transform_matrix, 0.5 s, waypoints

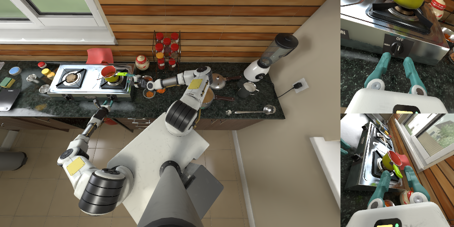R 544 -192 271, 92 36 -13, 28 -40 87, 30. L 625 23 88, 63 -63 -45, -71 -71 0, 29. Camera -16 -40 912, 26 -25 -93, -70 -71 0
right matrix: -0.259 0.282 0.924 0.544 0.841 -0.405 0.359 -0.192 0.476 0.870 -0.133 0.271; gripper: 0.030
left matrix: 0.321 -0.709 0.628 0.625 -0.319 -0.705 -0.633 0.023 0.892 0.002 -0.453 0.088; gripper: 0.029

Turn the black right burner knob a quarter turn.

right matrix: -0.259 0.282 0.924 0.544 0.841 -0.405 0.359 -0.192 0.476 0.870 -0.133 0.270
left matrix: 0.320 -0.707 0.631 0.649 -0.322 -0.707 -0.629 -0.001 0.891 -0.002 -0.454 0.071
